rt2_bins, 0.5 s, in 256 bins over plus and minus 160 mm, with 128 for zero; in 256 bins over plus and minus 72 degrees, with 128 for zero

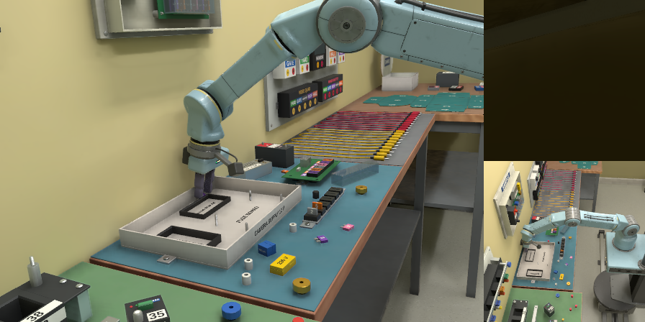R 760 93 20, 20 0 -98, 1 -100 0, 28. Base. Camera 230 855 342, 47 -84 -27, -88 -47 -6

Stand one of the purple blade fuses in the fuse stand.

0 128 128 128 128 128 128 255 128 128 128
